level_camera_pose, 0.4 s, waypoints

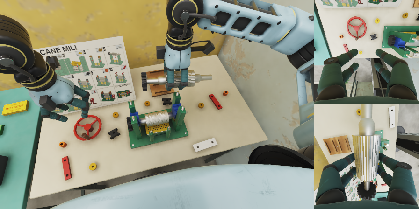R 52 365 303, 1 100 1, 8 0 -100, 45, tips 19 -30 130, 19 31 131, -19 31 130, -19 -30 130. L -236 373 193, 0 100 -1, 98 0 22, 38, tips 18 27 131, 19 -27 131, -19 -27 131, -19 27 131. Base. Camera 650, 0 87 50, 100 0 0
R513591326501600501508500400045t500500500i500500500m500500500r500500500 L441593298500600499598500522038t500500500i500500500m500500500r500500500 B500500500

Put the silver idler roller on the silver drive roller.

R495598312500600500522500402030t500526492i500457480m500457480r500541481 L441593298500600500598500522038i500501500
